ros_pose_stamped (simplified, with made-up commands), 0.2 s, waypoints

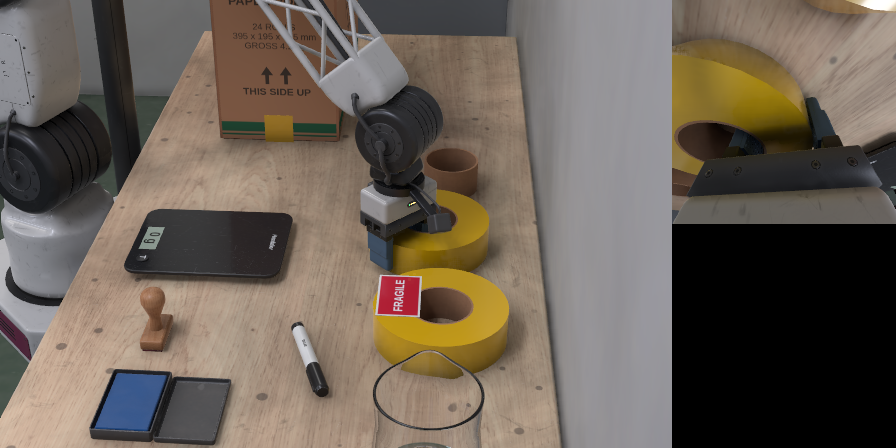R 606 237 921, 0 0 -100, 1 -100 0, 52. Camera 1582 -660 1765, -67 54 -52, 64 77 -2
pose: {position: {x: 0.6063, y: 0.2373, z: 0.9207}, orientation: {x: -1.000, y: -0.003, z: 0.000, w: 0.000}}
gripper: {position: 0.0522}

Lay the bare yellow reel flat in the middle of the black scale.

pose: {position: {x: 0.6062, y: 0.2373, z: 0.9242}, orientation: {x: -1.000, y: 0.000, z: 0.000, w: 0.000}}
gripper: {position: 0.0423}
